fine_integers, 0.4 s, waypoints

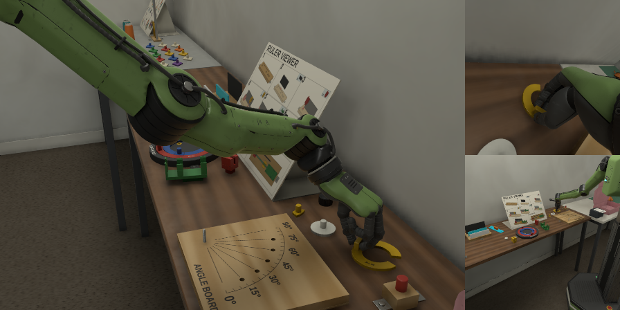R 363 -662 24, -1 -7 -100, -20 -98 7, 8, tips 15 33 124, 24 56 126, 7 56 126, -10 40 66. Base. Camera -412 -735 548, 84 35 -42, 38 -93 -2
36293,-66170,2431,30555,-3105,-12,804,1526,3294,12413,2385,5606,12569,661,5589,12554,-1030,4014,6618,0,0,0

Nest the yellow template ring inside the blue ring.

36293,-66164,2428,30565,-3103,-5,0,1614,4860,11926,2204,4915,12281,565,4880,12255,-1030,4014,6318,2,0,-4
